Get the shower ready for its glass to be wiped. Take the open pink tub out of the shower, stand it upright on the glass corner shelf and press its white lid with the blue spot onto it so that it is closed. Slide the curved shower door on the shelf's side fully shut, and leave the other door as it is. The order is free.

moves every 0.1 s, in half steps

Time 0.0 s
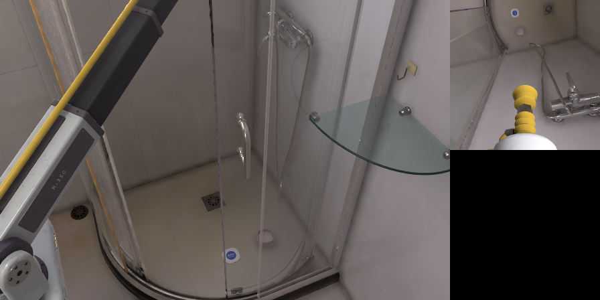C545 R488666575500600500464500593040e476626555

hold
R499514498
R497536495
R493564492
R491588489
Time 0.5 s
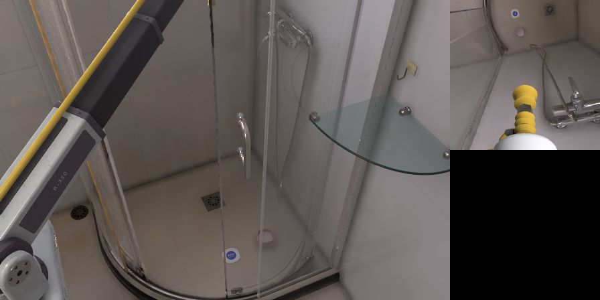C545 R487676574500600500463500593040e475633554

R489602485500496500500
R491608484500490500500
R489610485500486500500
R489610485500482500500
R489610485500478500500
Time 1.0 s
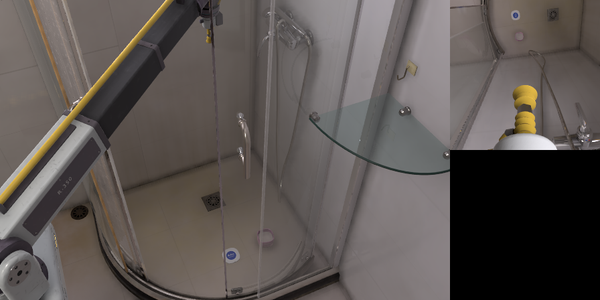C545 R484705570500600500452500588040e472659550

R491608484500478500500
R489610485500480500500
R489610485500480500500
R489608485500478500500
R491610484500478500500
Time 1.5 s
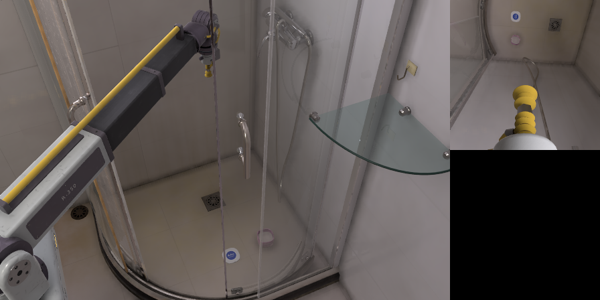C545 R481735566500600499436500577040e469686545

R491610484500478500500
R489608485500478500500
R489608485500478500500
R489608485500480500500
R490608487500480500500
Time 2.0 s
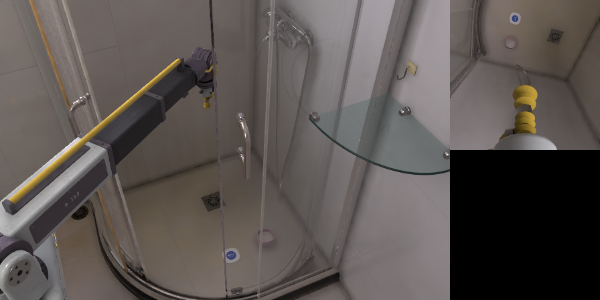C545 R478765562500600499422500562040e466712541

R489610485502478499500
R489608485502480499500
R491604484500486500500
R493588488500490500500
R495566491
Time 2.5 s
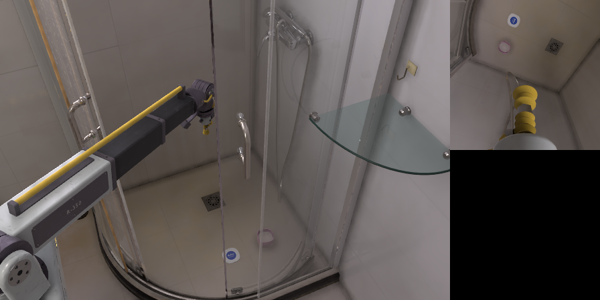C545 R476792559500600500414500550040e464737538

R495538496
hold
hold
hold
hold
R500500500
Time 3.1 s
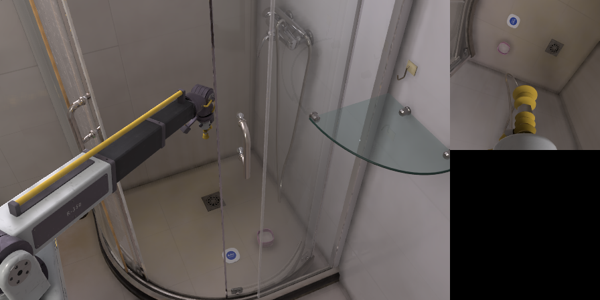C545 R476795558500600500414500550040e463741537

R500504500
R502512499e503510501
R502520499e503520498
R500526500e503528501
R500534500e501534502
